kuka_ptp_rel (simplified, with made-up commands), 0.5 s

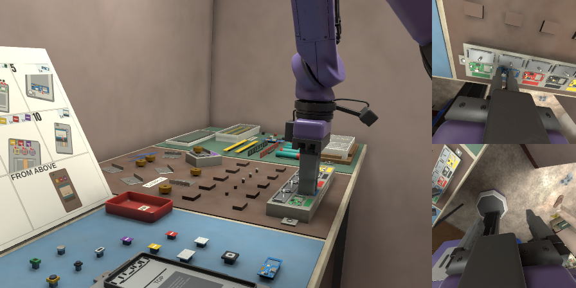R joints 151 68 69 122 1 -139 109, 338 -257 308, 0 0 -100, 0 -100 0, 94. L joints 142 10 32 119 -32 -46 104, 405 96 38, 0 0 -100, 56 -83 0, 13. Torso joints 687. Base. Camera -70 591 252, 83 -52 -21, -52 -85 3

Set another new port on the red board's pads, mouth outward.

L: PTP_REL {A1 1.67, A2 1.73, A3 0.75, A4 -1.12, A5 2.81, A6 -3.94, A7 -1.10}
